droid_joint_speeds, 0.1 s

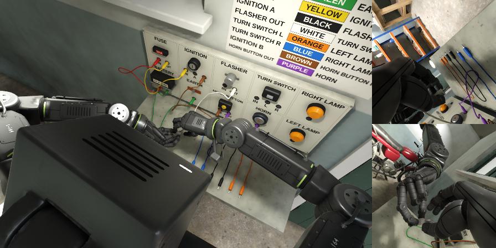R joints 71 26 -89 104 100 -25 -37, 424 127 198, 6 48 -87, -9 88 47, 21, tips 12 23 105, 20 56 106, 6 57 105, -8 34 55, -18 33 50. L joints 58 76 -87 125 124 -24 -156, 418 149 161, 76 -52 -39, 64 71 30, 7, tips 13 -28 105, 19 -47 106, 5 -47 105, -9 -36 47, -18 -35 43. Torso joints 765. Base. Camera 79 -82 868, 47 26 -84, 48 -88 -1

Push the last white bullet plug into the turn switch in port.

[-0.10, -0.09, 0.00, -0.12, -0.02, 0.02, -0.09, 0.73, 0.000, 0.000, 0.000, 0.000, 0.000, 0.000, 0.000, 0.000, 0.000, 0.000, 0.000, 0.000, 0.000, 0.000, 0.000, 0.00, 0.00, 0.00, 0.00, 0.00, 0.00, 0.00, 1.00, 0.000, 0.000, 0.000, 0.000, 0.000, 0.000, 0.000, 0.000, 0.000, 0.000, 0.000, 0.000, 0.000, 0.000, 0.000, 0.000, 0.000, 0.000, 0.00]
